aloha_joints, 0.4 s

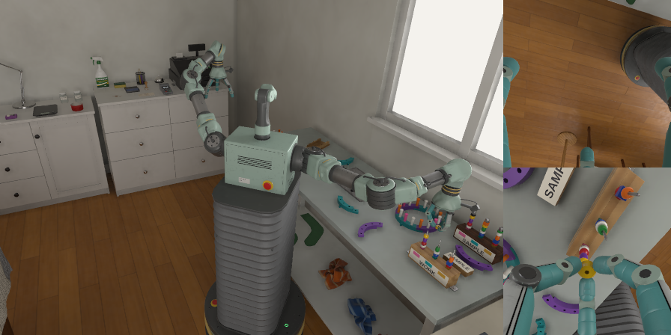R joints 81 135 -72 82 -131 128 -53, -45 -728 193, 0 0 -100, -72 70 0, 16, tips 0 -15 147, 14 8 146, -14 8 146. L joints 141 42 -128 61 -111 138 -131, 497 414 399, 0 0 -100, 0 -100 0, 142, tips 0 82 147, 71 -41 147, -71 -41 147. Torso joints 319. Base. Camera -1323 -427 1044, 82 29 -49, 34 -94 2
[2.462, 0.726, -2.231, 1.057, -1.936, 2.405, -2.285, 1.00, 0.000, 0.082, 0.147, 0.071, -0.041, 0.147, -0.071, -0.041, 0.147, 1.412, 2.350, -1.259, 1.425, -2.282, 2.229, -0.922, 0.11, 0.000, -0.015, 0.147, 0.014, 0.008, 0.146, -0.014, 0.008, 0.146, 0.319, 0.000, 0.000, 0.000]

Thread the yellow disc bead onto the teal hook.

[2.461, 0.725, -2.231, 1.055, -1.936, 2.405, -2.286, 1.00, 0.000, 0.082, 0.147, 0.071, -0.041, 0.147, -0.071, -0.041, 0.147, 1.409, 2.356, -1.297, 1.330, -2.269, 2.184, -0.983, 0.00, 0.000, -0.012, 0.145, 0.010, 0.006, 0.145, -0.012, 0.006, 0.145, 0.319, 0.000, 0.000, 0.000]
